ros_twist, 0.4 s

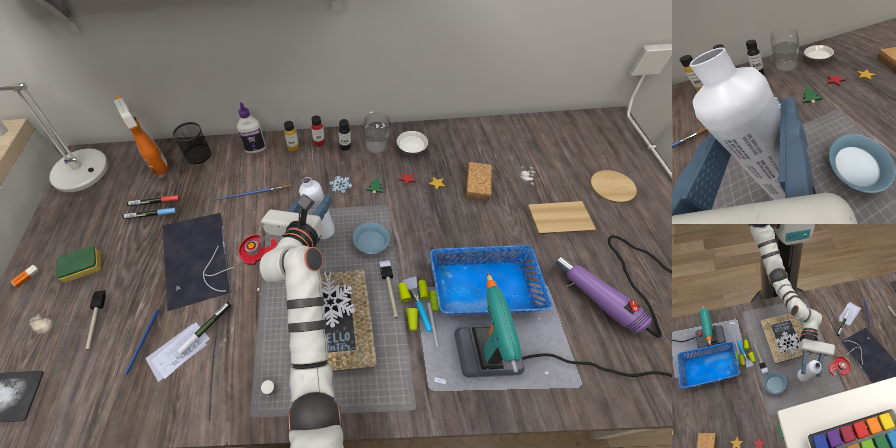R 715 -157 157, 89 -40 -20, -37 -91 20, 48. Camera 172 -206 847, 57 3 -82, -3 -100 -6

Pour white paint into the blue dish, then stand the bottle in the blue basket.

twist: {linear: {x: -0.101, y: -0.199, z: -0.009}, angular: {x: -0.57, y: 0.65, z: -0.32}}
gripper: {position: 0.039}
